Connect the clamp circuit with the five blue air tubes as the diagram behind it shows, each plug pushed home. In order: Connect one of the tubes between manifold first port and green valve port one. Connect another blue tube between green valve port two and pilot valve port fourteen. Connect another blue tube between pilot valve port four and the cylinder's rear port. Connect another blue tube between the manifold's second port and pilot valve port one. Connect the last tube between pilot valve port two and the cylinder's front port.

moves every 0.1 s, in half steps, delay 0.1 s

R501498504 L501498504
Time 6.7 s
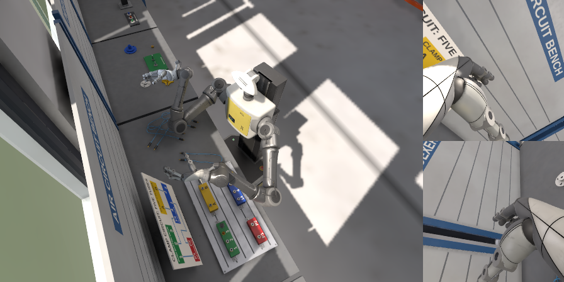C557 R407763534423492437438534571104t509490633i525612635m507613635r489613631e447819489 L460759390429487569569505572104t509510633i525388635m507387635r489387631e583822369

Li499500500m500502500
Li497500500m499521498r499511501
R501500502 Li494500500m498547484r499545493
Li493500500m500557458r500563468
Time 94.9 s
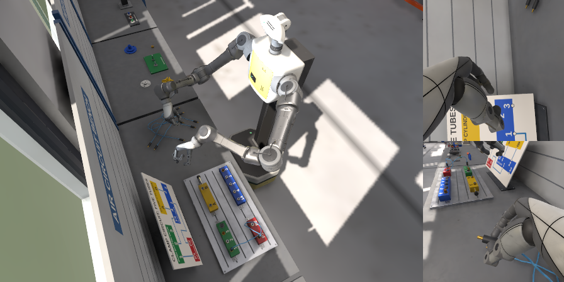C557 R451810491553584490481500402000t518539622i519562623m507548568r489547560e483795581 L461796407471570435591499458014t516471622i518427624m507453580r489457571e577749388

R511384489500504500500t503526487 L495514543503572501500
R510382487499504498500t503527487i505476485 L495516543503572501500
R511384485499504498500t503527487 L494514541503570501500
R513384484499506498500t503527487 L492514540502566499500
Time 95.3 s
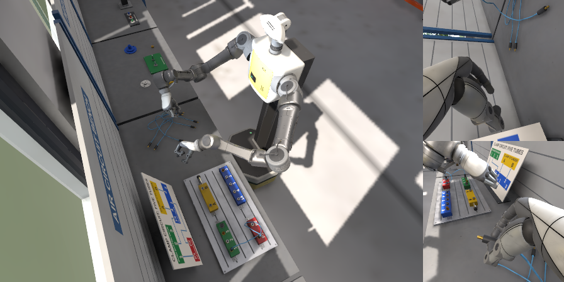C557 R453786488553584488478500402000t518539622i519562623m507548568r489547560e477787577 L459799417443570458559499419014t516471622i518427624m507453580r489457571e580740386

R514386482500506500500t503526486 L491510533502558499500
R515386479500506500500t503526486 L494504524502544499500
R517386476500506500500t503526486 L499500513502528499500
R522388472t503524488i505478486e478438453
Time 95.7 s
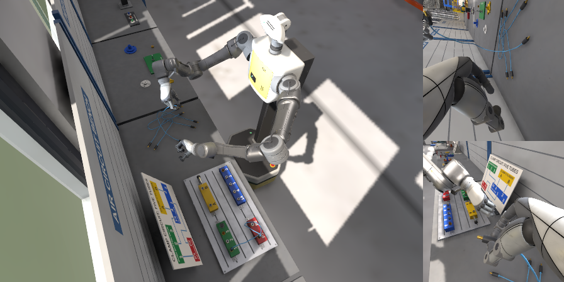C557 R455763483552584486474500404000t518539622i519562623m507548568r489547560e471775571 L456802424431571482525500403014t516471622i518427624m507453580r489457571e569719390

R526390467497506499500t502522490i504480489e479434450 L503498503500504500500
R527392459498506501500t502516493i503485492m500501499r500500499e473418470 L503498503500502500500
R528394457500506500500t501512495i502490495e474408471
R528398455500506500500t501513494i502488494
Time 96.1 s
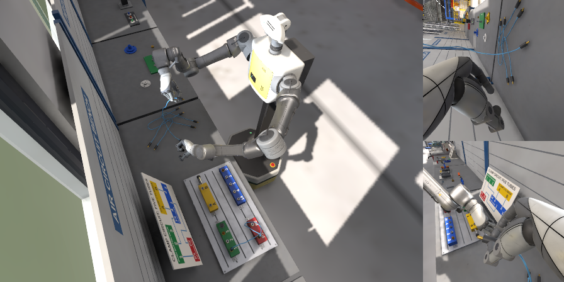C557 R460740475551584484470500405001t518539622i519562623m507549567r489547560e466759564 L457802424431570485522500402014t516471622i518427624m507453580r489457571e568717391

R534404448497506499500t501513495i502489495
R539410440498506501500t501512495
R541420439500506500500t501512495m500499501r500500501
R538432443500506500500t501513495i502487494
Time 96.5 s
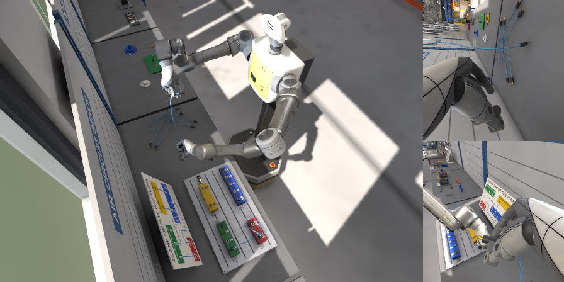C557 R466721463551584482466500406001t518539622i519563623m507549567r489547559e466743552 L456802424431571485522500402014t516471622i518427624m507453580r489457571e568717391

R531450452t501516493i503485492
R522470468498502501500t501513495i502487494
R513484484t501516493i503485492
Rt501512495i502489494
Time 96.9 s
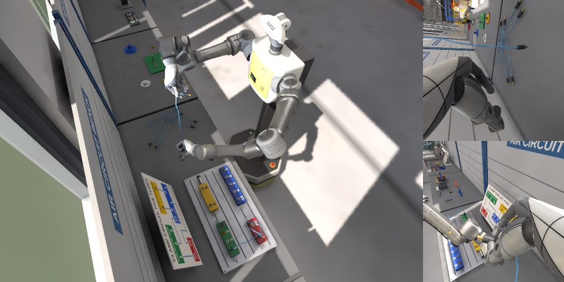C557 R472712454550584481464500407001t518539622i519563623m507548568r489547560e468736545 L457802424431571485522500402014t516471622i518427624m507453580r489457571e567717391

R501496504498502501500t501512495
R501498504t501512495
Rt501512495 L501498504
Rt501512495
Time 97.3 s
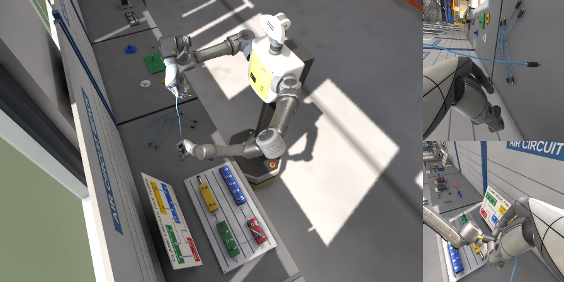C557 R472712453550584480463499407001t518539622i519563623m507548568r489547560e468736545 L456802424431571485522500402014t516471622i518427624m507453580r489457571e567717391

Rt501512495i502489495
Rt501512496
Rt501512495
Rt501512495
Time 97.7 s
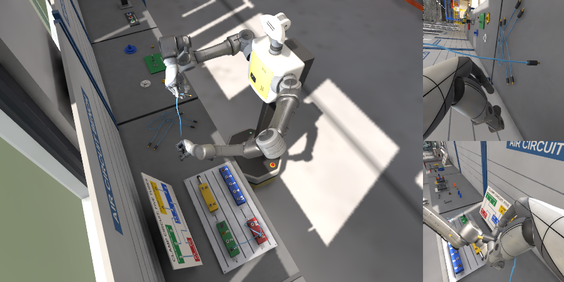C557 R472712453550584480463499407001t518539622i519563623m507548568r489547560e468736545 L456802424431571485522500402014t516471622i518427624m507453580r489457571e567717391

Rt501512495
Rt501512495
Rt501512495
Rt501512495
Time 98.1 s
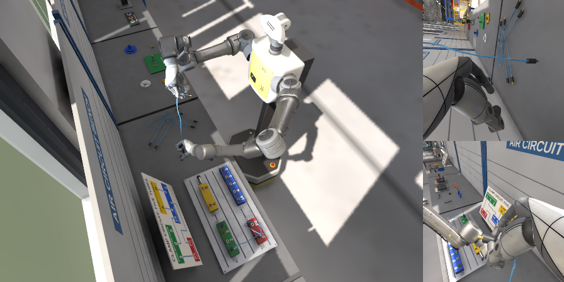C557 R472712453550584480463499407001t518539622i519563623m507548568r489547560e468736545 L456802424431571485522500402014t516471622i518427624m507453580r489457571e567717391

Rt501512495
Rt501512495
Rt501512495
Rt501512495
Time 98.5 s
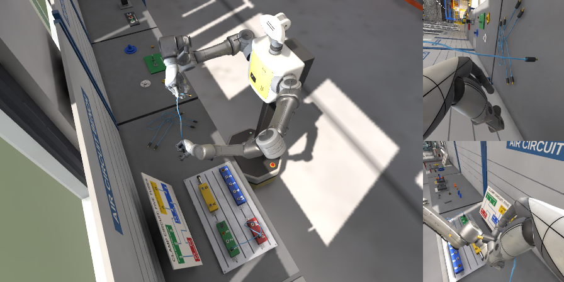C557 R472712453550584480463499407001t518539622i519563623m507548568r489547560e468736545 L456802424431571485522500402014t516471622i518427624m507453580r489457571e567717391

Rt501512495
Rt501512495
Rt501512495
Rt501512495
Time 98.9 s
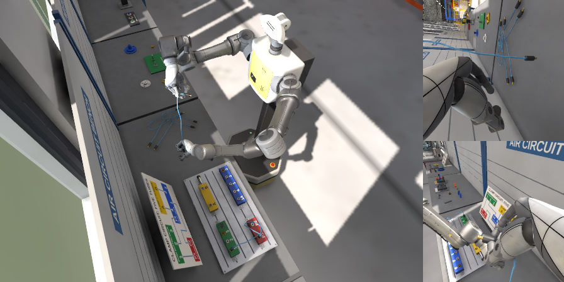C557 R472712453550584480463499407001t518539622i519563623m507548568r489547560e468736545 L456802424431571485522500402014t516471622i518427624m507453580r489457571e567717391

Rt501512495
Rt501512495
Rt501512495
Rt501512495
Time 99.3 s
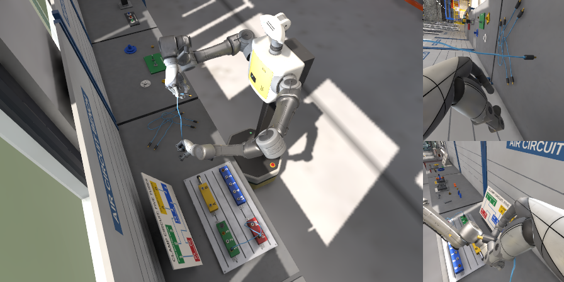C557 R472712453550584480463499407001t518539622i519563623m507548568r489547560e468736545 L456802424431571485522500402014t516471622i518427624m507453580r489457571e567717391

Rt501512495
Rt501512495
Rt501512495
Rt500512495
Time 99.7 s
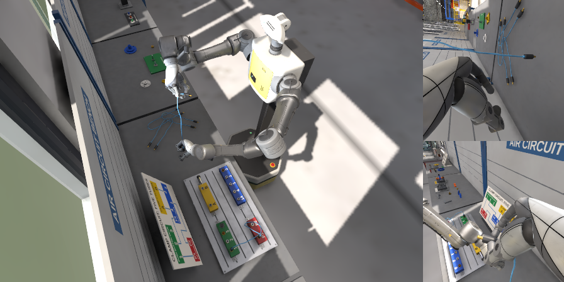C557 R472712453550584480463499407001t518539622i519563623m507548568r489547560e468736545 L456802424431571485522500402014t516471622i518427624m507453580r489457571e567717391

Rt500512495
Rt500512495
Rt500512495
Rt500512495
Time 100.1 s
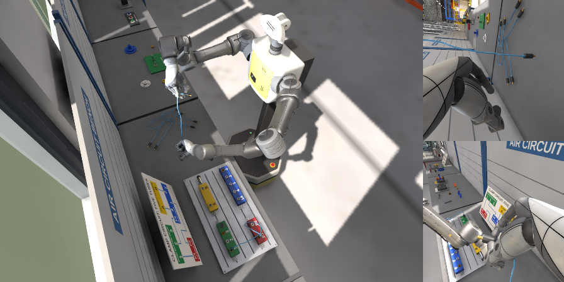C557 R472712453550584480463499407001t518539622i519563623m507548568r489547560e468736545 L456802424431571485522500402014t516471622i518427624m507453580r489457571e567717391

Rt500512495
Rt500512495
Rt500512495
Rt500512495
